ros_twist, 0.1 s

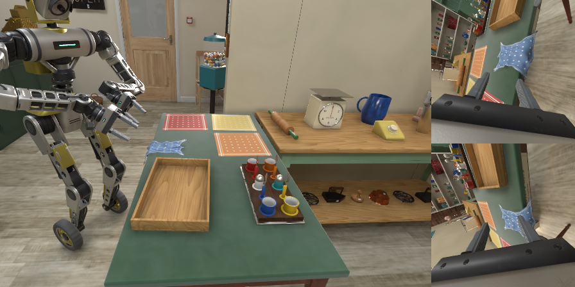R 493 -63 121, 70 43 -58, -49 -30 -82, 61. L 399 91 118, 84 8 -53, -49 -30 -82, 58. Base. Camera 1188 -696 543, -38 80 -46, 89 45 4

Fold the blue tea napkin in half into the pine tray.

right_twist: {linear: {x: 0.009, y: 0.026, z: -0.012}, angular: {x: 0.00, y: 0.00, z: 0.00}}
right_gripper: {position: 0.061}
left_twist: {linear: {x: -0.004, y: 0.004, z: -0.005}, angular: {x: 0.00, y: 0.00, z: 0.00}}
left_gripper: {position: 0.058}
cmd_vel: {linear: {x: 0.000, y: 0.000}, angular: {z: 0.00}}
